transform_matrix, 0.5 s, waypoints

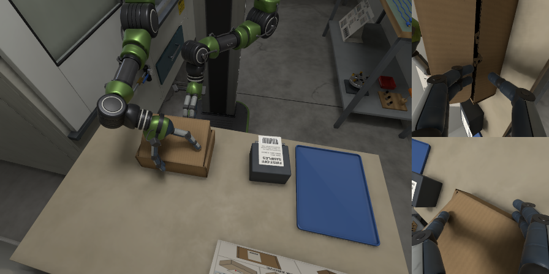R 685 -17 899, 23 49 -84, 49 -80 -33, 115, tips 0 -66 145, 12 65 147, -12 66 147. L 524 -18 882, 84 -1 -54, -54 1 -84, 26, tips 0 22 145, 12 -20 147, -12 -21 147. Base. Camera 993 152 1472, -56 -14 -82, -18 98 -4
right matrix: 0.839 0.494 0.227 0.685 0.341 -0.803 0.489 -0.017 0.424 -0.333 -0.842 0.899; gripper: 0.115; thumb: 0.000 -0.066 0.145; index: 0.012 0.065 0.147; middle: -0.012 0.066 0.147
left matrix: -0.012 -0.536 0.844 0.524 -1.000 0.006 -0.011 -0.018 0.000 -0.844 -0.536 0.882; gripper: 0.026; thumb: 0.000 0.022 0.145; index: 0.012 -0.020 0.147; middle: -0.012 -0.021 0.147
base: 0.000 0.000 0.000

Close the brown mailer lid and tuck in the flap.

right matrix: 0.837 0.500 0.221 0.684 0.352 -0.802 0.484 -0.017 0.419 -0.327 -0.847 0.898; index: 0.012 0.065 0.146; middle: -0.012 0.065 0.147
left matrix: -0.004 -0.561 0.828 0.535 -1.000 -0.001 -0.006 -0.018 0.004 -0.828 -0.561 0.873; gripper: 0.027; thumb: 0.000 0.023 0.145; index: 0.012 -0.023 0.148
